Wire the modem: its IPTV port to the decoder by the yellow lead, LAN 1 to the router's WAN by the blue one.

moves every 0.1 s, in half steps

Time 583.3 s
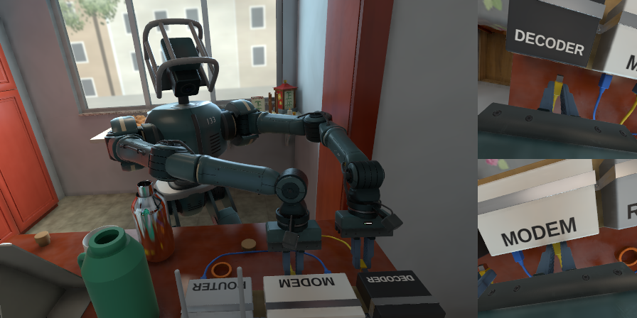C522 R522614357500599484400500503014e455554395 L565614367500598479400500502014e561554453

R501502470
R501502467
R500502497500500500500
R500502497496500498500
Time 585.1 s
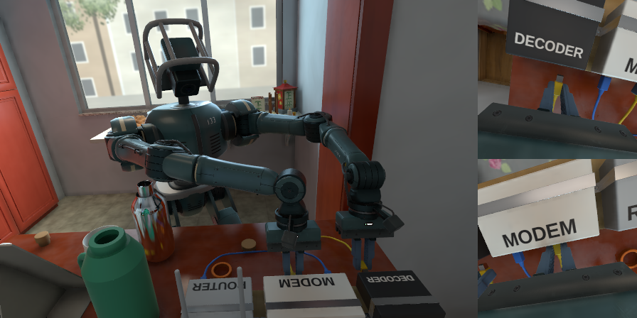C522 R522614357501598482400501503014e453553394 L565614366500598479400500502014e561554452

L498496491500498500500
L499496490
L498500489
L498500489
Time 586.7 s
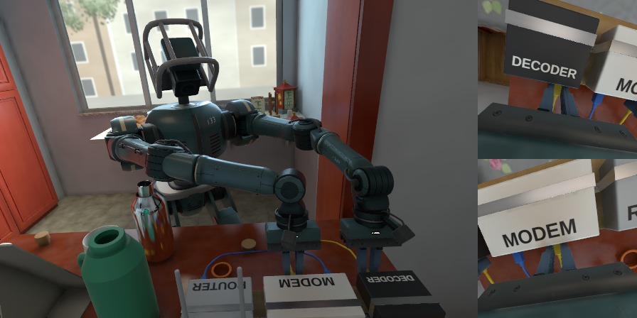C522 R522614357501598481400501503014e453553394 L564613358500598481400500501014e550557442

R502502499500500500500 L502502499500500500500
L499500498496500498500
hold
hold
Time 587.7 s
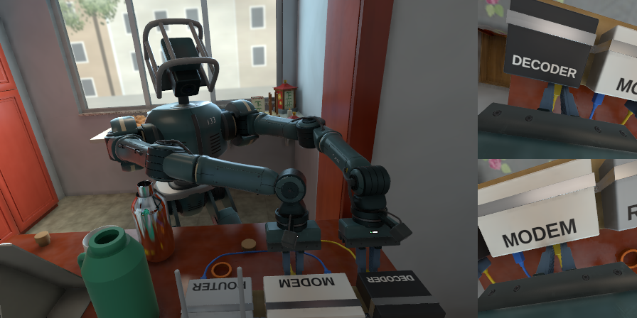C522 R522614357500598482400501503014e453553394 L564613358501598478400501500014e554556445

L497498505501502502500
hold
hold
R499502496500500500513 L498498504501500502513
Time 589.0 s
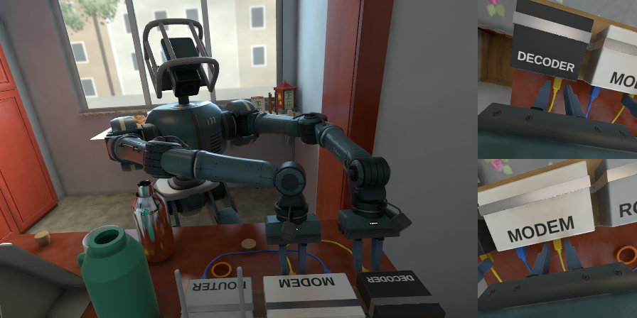C522 R523609358500598481400501503027e452551394 L564607361500598479400501501027e556553447

R500426527487500501500 L501418507496500501500
R499414530482500500503 L501406502493500501503
R498410528472500501500 L500398494489500499500
R497412527465500499509 L501400492486500499506
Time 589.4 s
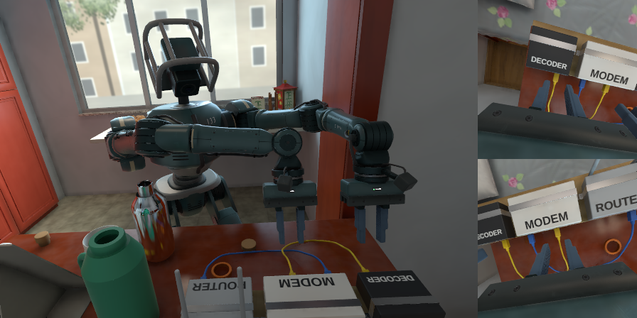C522 R523591364500594465400501503034e449538394 L564588361500596472400501501034e557545450

R500418524456500501500 L502408490482502500500
R500422518450500501506 L502416490480500501506
R502430517450500501500 L502424490480500501500
R499438514456502501500 L501434492482500500500
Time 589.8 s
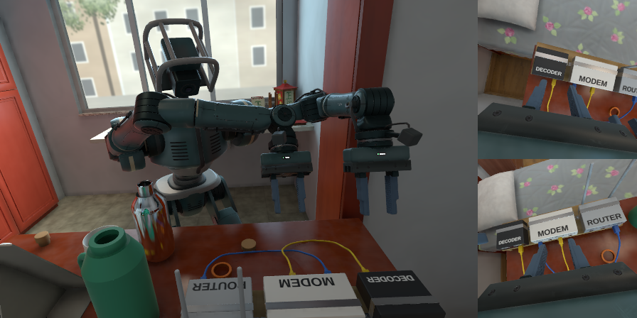C522 R523575369499576435400501503042e449525401 L565571359500591459400500501042e559538454

R499454511466502500500 L499452493486500499500
R500470506479500500500 L502470496492500499500
R500486500490500501500 L500486497
R500496500497500500503 L499496498497500500503
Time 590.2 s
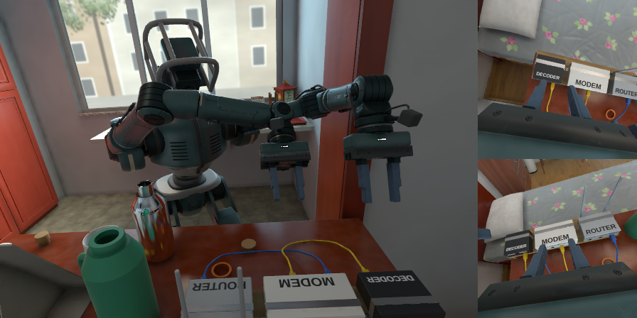C522 R523570370498567426400501503043e450521405 L564565358500589454400500501042e559536455

hold
R500500500
L502500499
hold
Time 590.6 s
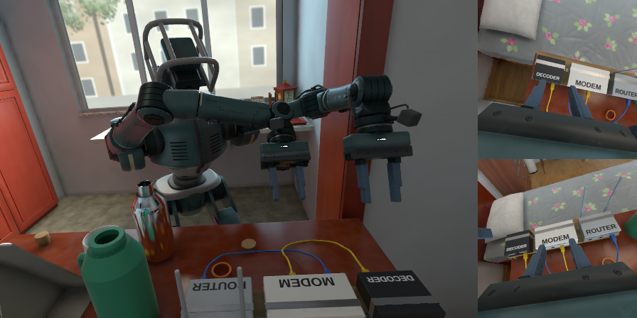C522 R523570370499567426400502503045e450521405 L565565358500589454400500501045e560536456

L500500500
hold
hold
hold
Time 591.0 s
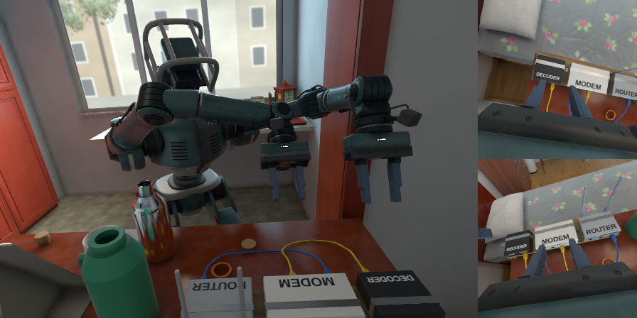C522 R523570370499567426400502503045e450521405 L564565358500589454400500501045e560536456

hold
hold
hold
hold
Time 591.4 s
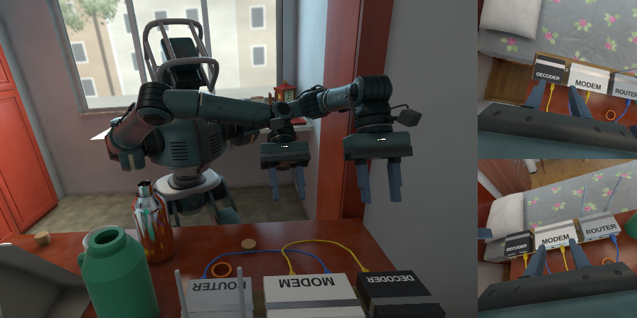C522 R523570370499567426400502503045e450521405 L565565358500589454400500501045e560536456

done
